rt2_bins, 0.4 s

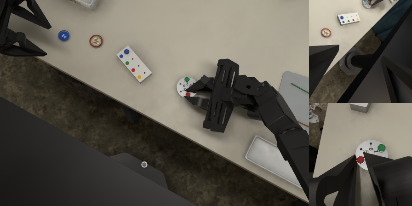R 387 -56 21, -13 63 -76, 97 24 3, 12. L 310 239 179, 5 -65 -76, -81 -47 35, 66. Camera 183 -75 852, 17 10 -98, 48 -88 0

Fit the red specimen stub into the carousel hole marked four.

0 129 128 128 129 128 128 151 128 128 128 128 128 128 0
